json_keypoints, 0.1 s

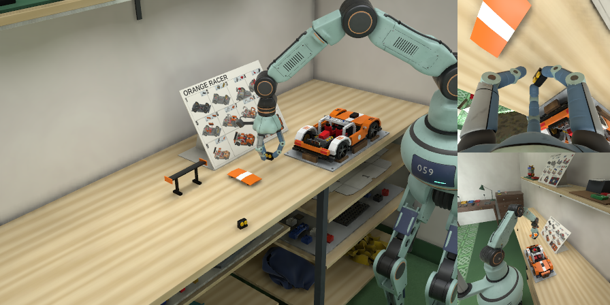R 343 -458 64, 0 0 -100, -99 -13 0, 31, tips 0 -23 147, 20 12 147, -21 13 147. Base. Camera 1649 601 928, -65 -61 -45, -67 74 -5
{"arm": {"points": [342.8, -458.0, 184.1, 368.1, -454.9, 64.0, 317.0, -461.6, 64.1], "thumb": [0.0, -22.8, 146.9], "index": [20.5, 12.4, 147.1], "middle": [-20.8, 12.9, 147.3]}, "base": [0.0, 0.0, 0.000]}

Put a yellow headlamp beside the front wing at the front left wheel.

{"arm": {"points": [340.3, -458.1, 185.0, 363.4, -455.0, 64.9, 316.7, -461.7, 65.0], "thumb": [0.0, -22.6, 147.1], "index": [17.9, 11.4, 145.8], "middle": [-17.7, 11.7, 146.3]}, "base": [-0.2, -0.1, -0.001]}
